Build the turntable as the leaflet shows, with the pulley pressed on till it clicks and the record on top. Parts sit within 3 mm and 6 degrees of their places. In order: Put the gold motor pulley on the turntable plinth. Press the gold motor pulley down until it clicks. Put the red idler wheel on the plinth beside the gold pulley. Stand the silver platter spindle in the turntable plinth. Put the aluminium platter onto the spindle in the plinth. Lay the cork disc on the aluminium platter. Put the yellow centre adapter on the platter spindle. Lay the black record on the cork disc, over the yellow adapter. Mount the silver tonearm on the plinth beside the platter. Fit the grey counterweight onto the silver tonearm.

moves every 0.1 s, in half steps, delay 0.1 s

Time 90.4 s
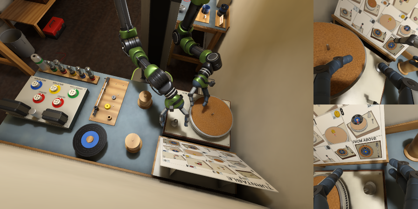C566 R528678303509572432404523512098t500442645i512557647m488557647e471669418 L561679333494559419406470484072t500536646i512464647m488430647e555678459

R365498486501522502500 L356512512491532486500m500510499
R365498486502522504500 L356512514491532486500m500509499
R365500486502524504500 L356514514491532486500i500502500m500510499
R365498486502524504500 L356514514491534486500m500511500
R365500486502522504500 L356514512491534486500m500512500
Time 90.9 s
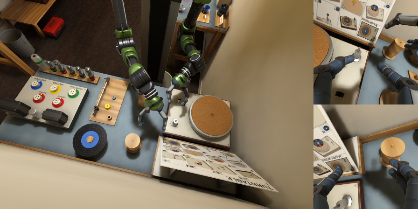C566 R501678299497573432406522527098t500442645i512557647m488557647e464672420 L532681335483555419402479507058t500532646i512468647m488446646e563678462

R365500486502522504500 L356514512491534486500m500512500
R365502486502522504500 L356516512491534486500m500512500
R365502486502522504500 L356518514491534486500m500512500
R365502486502522504500 L356518514492532488500t500498500i500502500m500501500
R367504485501522502500 L356520514492532488500t500493498i500506499m500502499
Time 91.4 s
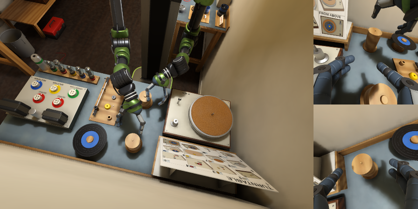C566 R474678296485574434411519541098t500442645i512557647m488557647e457672420 L503685337470553421405490530049t500532646i512469647m488463647e568680452

R366504483501522502500 L356522514491532486500t500501500i500499500m500505500
R364504484502522504500 L356522512491534486500i500498500m500505500
R365506486502522504500 L357524511493534486500m500505501
R365508486502522504500 L357528511493534486500i500499500m500503500
R367510485502522504500 L360532512493532486500
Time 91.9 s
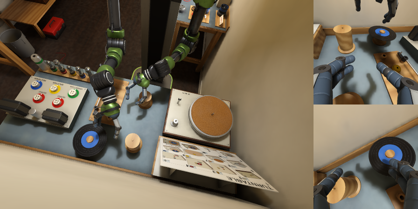C566 R447679293475574438418517554098t500442645i512557647m488557647e450671417 L474690339458552426414501550047t500532646i512469646m488467647e561681438

R367510485502522504500 L363536513491532486500m500501500
R368514487502522504500 L366544512491532486500
R372518487502522504500 L373554511491534486500
R386524487502520504500 L394566510494532487500
R402530488501518502500 L420574509495528489500
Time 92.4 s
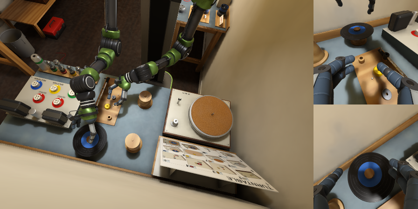C566 R420683289465575444427515566098t500442645i512557647m488557647e443668413 L447699341448553433427513567047t500533646i512469646m488469647e548679425

R429530494501514502500 L452568505497518493500
R454526497499510503500 L476554505
R476518500 L491534504499504498500
L499516503
hold
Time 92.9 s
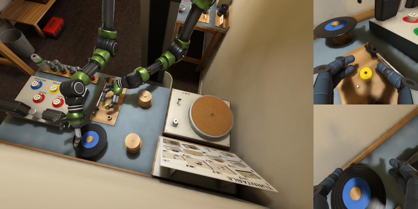C566 R407688288459574447432514572098t500442645i512557647m488557647e440667412 L438710342443554438435517574047t500533646i512469646m488469647e544678422

hold
hold
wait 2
R505496502
hold
hold
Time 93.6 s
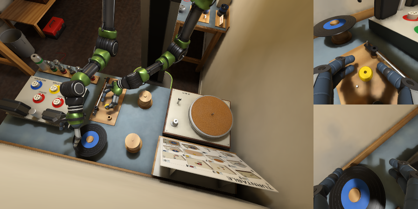C566 R407688288459574447432514572098t500442645i512557647m488557647e440667412 L438711342443554438435517574047t500533646i512469646m488469647e544678422

hold
hold
L501516502
L504532503
L504542503
L504540503
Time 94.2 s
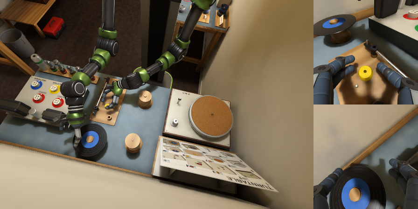C566 R408688288459574447432514572098t500442645i512557647m488557647e440667412 L438714342443554438435517574047t500533646i512469646m488469647e544678422

L501528502
L501514502
hold
Lt500496500i500504500m500504500
Lt500489500i500511500m500511500
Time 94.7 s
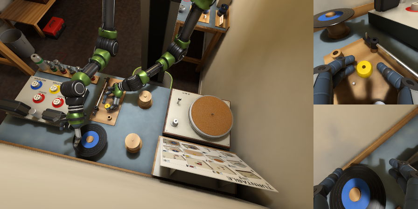C566 R408688288459574447432514572098t500442645i512557647m488557647e440667412 L438718342443554438435517574046t500532646i512469646m488469647e544678422

Lt500496499i500503499m500503499
Lt500491498i500506499m500507499
Lt500489496i500508498m500509497
Lt500493499i500505500m500506499
Lt500497500i500502500
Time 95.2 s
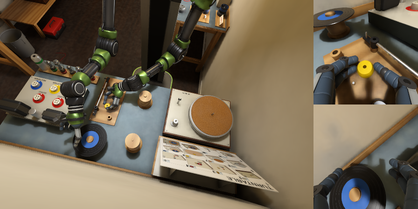C566 R408688288459574447432514572098t500442645i512557647m488557647e440667412 L438718342443554438435517574029t500523644i512479645m488475646e544678422

L501490502
L503480501t500496499m500507499
L503474501
L503476501
L501482502
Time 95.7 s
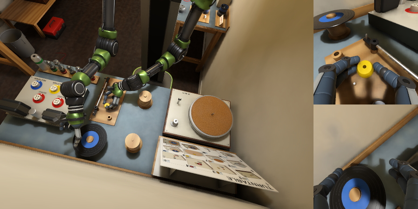C566 R408688288459574447432514572098t500442645i512557647m488557647e440667412 L438716342443554438435517574029t500524645i512480645m488475647e545678422

hold
hold
hold
hold
L511482499501498502500
L524466500501494502500
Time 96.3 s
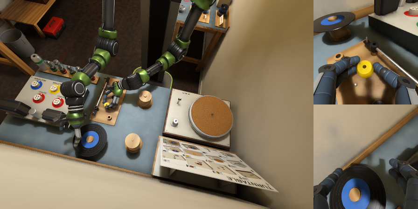C566 R408688288459574447432514572098t500442645i512557647m488557647e440667412 L438714342443554438435517574029t500524645i512480645m488475647e545678422

L549448497500488500500
L574438494500484500500
L601438490499480498500
L620442488499478498500
L631450487499476498500t500494499i500502500m500509498
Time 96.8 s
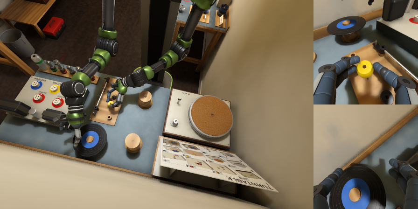C566 R408688288459574447432514572098t500442645i512557647m488557647e440667412 L450704341449554433429517568029t500524645i512480646m488475647e552680429

L637456487500476500500t500493498i500503499
L639462486500476500500t500492498i500504499m500511497
L639466486500476500500t500491497i500504499m500512497
L639468486497474499500t500490497m500513496
L640470488499474498500t500490497i500503499
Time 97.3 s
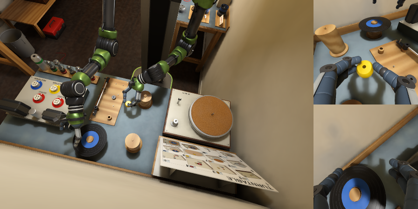C566 R408688288459574447432514572098t500442645i512557647m488557647e440667412 L478696337460555426419517556026t500522645i512484645m488475647e563681440

L642472487499474498500t500489497i500503499m500515496
L641474485499474498500
L641474485499474498500
L641476485499476498500
L641476485499476498500
